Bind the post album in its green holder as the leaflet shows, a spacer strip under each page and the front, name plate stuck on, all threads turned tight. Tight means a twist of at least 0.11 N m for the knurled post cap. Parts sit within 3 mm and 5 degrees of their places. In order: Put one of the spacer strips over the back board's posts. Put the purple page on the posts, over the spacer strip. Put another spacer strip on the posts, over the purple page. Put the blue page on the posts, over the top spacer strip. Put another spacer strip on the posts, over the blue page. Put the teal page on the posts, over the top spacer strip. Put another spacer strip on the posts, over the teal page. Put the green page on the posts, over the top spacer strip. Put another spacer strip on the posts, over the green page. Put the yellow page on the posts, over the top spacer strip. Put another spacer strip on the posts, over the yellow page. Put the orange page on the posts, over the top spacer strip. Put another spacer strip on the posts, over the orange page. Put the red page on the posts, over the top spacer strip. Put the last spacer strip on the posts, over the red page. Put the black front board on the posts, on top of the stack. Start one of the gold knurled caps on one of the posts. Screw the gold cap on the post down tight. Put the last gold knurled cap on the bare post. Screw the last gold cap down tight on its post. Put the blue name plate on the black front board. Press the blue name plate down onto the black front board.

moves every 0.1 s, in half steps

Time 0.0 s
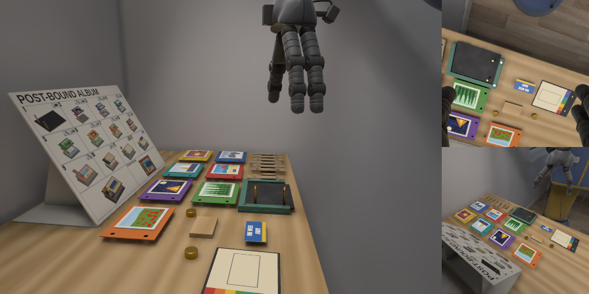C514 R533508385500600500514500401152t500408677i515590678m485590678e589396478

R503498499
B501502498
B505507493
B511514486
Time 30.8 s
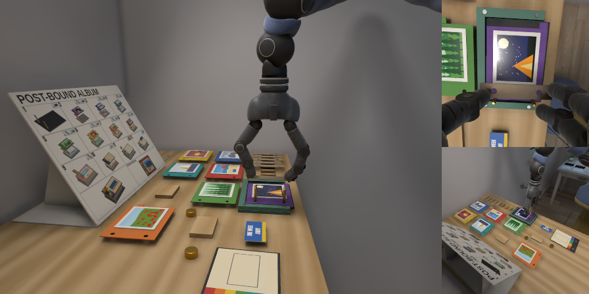C514 R530551408499600501599501487068t500455675i515552678m485539675e609427472

hold
hold
R501496498
R500496496
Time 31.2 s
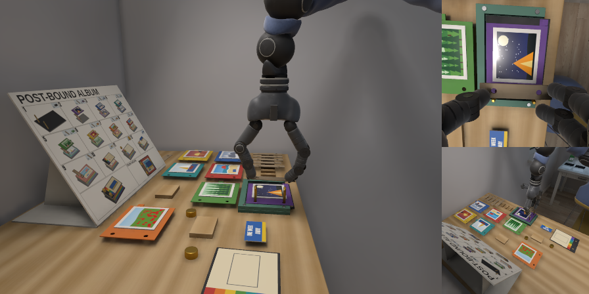C514 R530551408499600500599501487068t500455675i515552678m485539675e609427472

R496498485501500498500
R494502475
R493502473500502496500
R495500478
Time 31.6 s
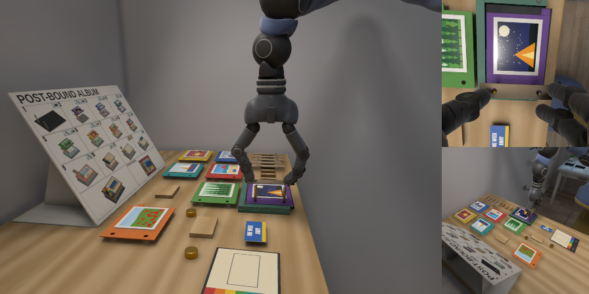C514 R528551404502600500599498487068t500455675i515552678m485539675e603427471

R497500488
R501504494
R502506496
R502506496e501502503
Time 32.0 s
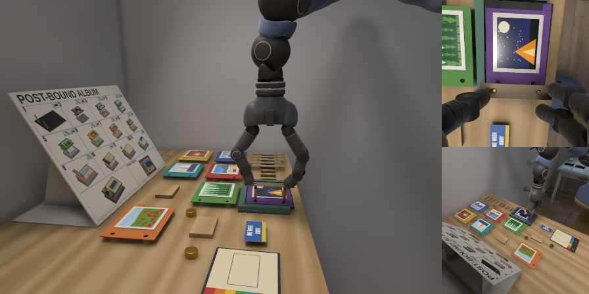C514 R528553403502600500599498486068t500455675i515552678m485539675e601427470

R501506498
R501506498
R501506498
R501506498
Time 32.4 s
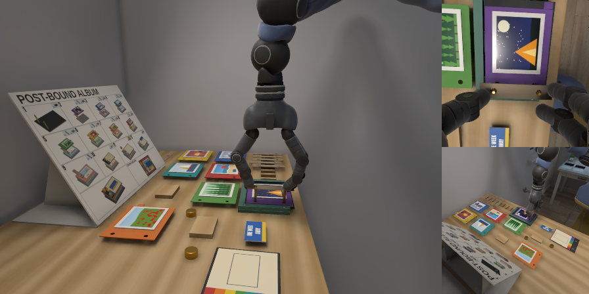C514 R528555403502600500599498487068t500455675i515552678m485539675e601427470

R500504496
hold
hold
hold
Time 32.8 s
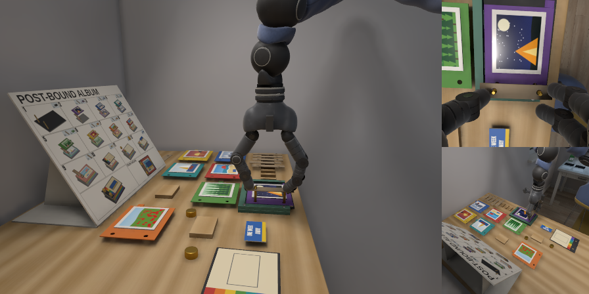C514 R528555403502600500599498487068t500455675i515552678m485539675e600428470

R501510498
R501524498
R501528498
R501522498
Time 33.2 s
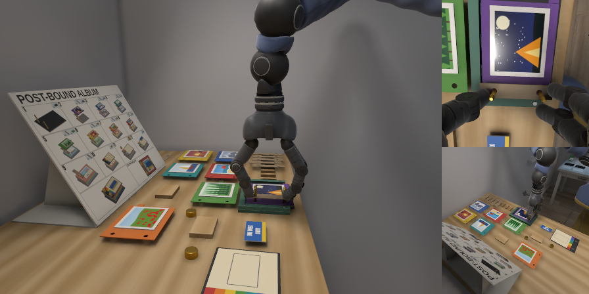C514 R528560403502600500599498486068t500455675i515552678m485539675e598430471

R502512496
hold
hold
R501496498
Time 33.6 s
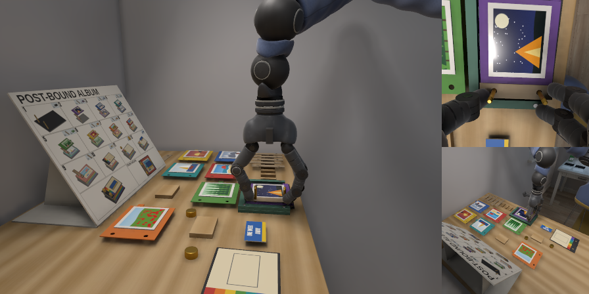C514 R528562403502600500599498487068t500455675i515552678m485539675e598432471

Rt500504499i500494500
Rt500501500i500498500
Rt500499501i500501500m500501501
Rt500497501i500502500m500502503
Rt500496501i500504500m500504503
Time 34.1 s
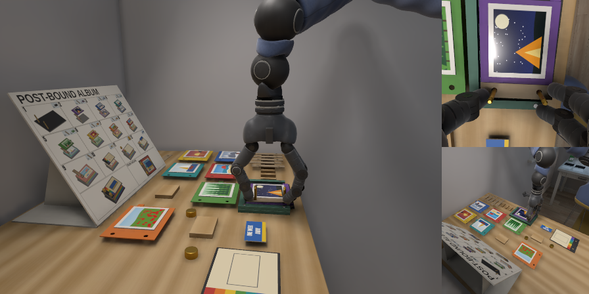C514 R528562403502600500599498486070t500454676i515553678m485540676e598432471

Rt500494501i500504500m500508503
Rt500494501i500501500m500509501
Rt500495500i500497500m500508500
Rm500506500
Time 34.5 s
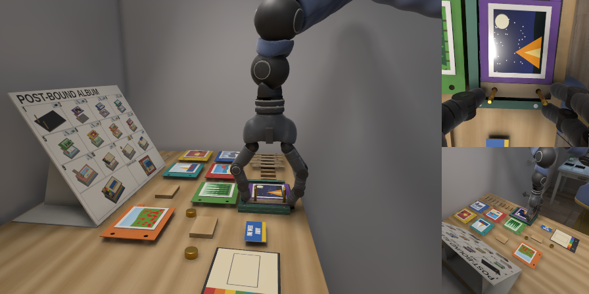C514 R528561403502600500599498486081t500448677i515555678m485549678e598432471

hold
R502494496m500502500
R501474498
R500452504e526476496
